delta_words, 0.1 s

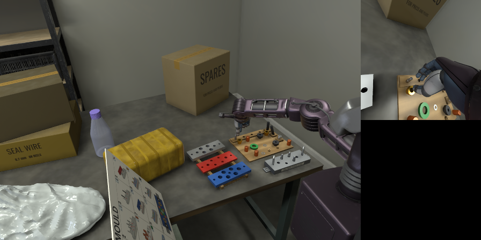R 221 674 977, 0 100 -1, 31 1 95, 18, tips 12 24 104, 20 54 105, 6 54 105, -8 34 56, -18 33 50. Base. Camera 741, -4 52 85, 100 7 0

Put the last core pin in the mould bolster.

R left 9 down 6 away 9 tipaway 1 cw 2 open 1t500501500i500500500m500500500r500500499l500500500 B500500500
